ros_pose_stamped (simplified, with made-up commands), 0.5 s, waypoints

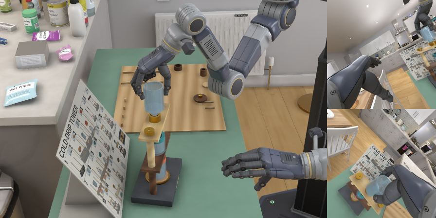R 563 -406 348, 1 0 -100, 64 -77 1, 53, tips 15 11 124, 24 79 125, 6 79 125, -10 43 56, -22 41 51. L 712 -66 289, 26 -68 -69, -43 56 -71, 96, tips 15 12 123, 21 -106 124, 4 -106 125, -13 -107 122, -28 -104 102. Base. Camera 1501 203 1013, -72 -44 -54, -50 86 -3
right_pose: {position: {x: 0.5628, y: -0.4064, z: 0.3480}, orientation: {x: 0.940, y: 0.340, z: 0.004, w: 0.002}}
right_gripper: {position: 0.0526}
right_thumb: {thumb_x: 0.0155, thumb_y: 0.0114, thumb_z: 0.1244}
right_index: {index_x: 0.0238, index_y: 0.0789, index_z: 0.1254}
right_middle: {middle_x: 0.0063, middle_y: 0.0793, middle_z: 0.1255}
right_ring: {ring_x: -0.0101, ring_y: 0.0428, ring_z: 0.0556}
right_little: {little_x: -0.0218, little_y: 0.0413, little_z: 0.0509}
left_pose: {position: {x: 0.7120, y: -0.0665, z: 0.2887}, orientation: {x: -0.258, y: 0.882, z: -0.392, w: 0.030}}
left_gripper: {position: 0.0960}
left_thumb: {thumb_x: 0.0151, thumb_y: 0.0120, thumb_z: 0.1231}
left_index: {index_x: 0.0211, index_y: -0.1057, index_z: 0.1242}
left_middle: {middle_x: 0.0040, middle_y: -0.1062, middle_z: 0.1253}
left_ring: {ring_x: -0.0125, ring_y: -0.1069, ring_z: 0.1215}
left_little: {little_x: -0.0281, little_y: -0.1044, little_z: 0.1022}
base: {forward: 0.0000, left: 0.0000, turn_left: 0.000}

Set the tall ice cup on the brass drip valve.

right_pose: {position: {x: 0.5627, y: -0.4065, z: 0.3417}, orientation: {x: 0.941, y: 0.340, z: 0.004, w: 0.002}}
right_gripper: {position: 0.0379}
right_thumb: {thumb_x: 0.0157, thumb_y: 0.0232, thumb_z: 0.1234}
right_index: {index_x: 0.0235, index_y: 0.0740, index_z: 0.1253}
right_middle: {middle_x: 0.0063, middle_y: 0.0734, middle_z: 0.1244}
right_ring: {ring_x: -0.0105, ring_y: 0.0423, ring_z: 0.0561}
right_little: {little_x: -0.0210, little_y: 0.0404, little_z: 0.0516}
left_pose: {position: {x: 0.7121, y: -0.0663, z: 0.2886}, orientation: {x: -0.258, y: 0.883, z: -0.392, w: 0.030}}
base: {forward: 0.0000, left: -0.0001, turn_left: 0.000}
